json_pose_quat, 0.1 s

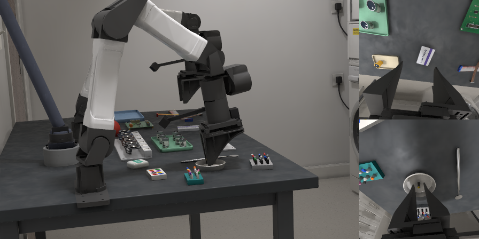R 352 -223 23, 15 -1 -99, 7 100 0, 22. L 398 295 110, 3 -1 -100, 6 100 -1, 75. Camera 23 -1616 364, 18 97 -16, 98 -19 -5
{"right": {"position": [0.352, -0.223, 0.023], "rotation": [0.075, 0.035, 0.997, -0.005], "gripper": 0.022}, "left": {"position": [0.398, 0.295, 0.110], "rotation": [0.017, 0.028, 0.999, -0.005], "gripper": 0.075}}

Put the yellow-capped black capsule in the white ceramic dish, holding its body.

{"right": {"position": [0.351, -0.223, 0.023], "rotation": [0.071, 0.035, 0.997, -0.006]}}
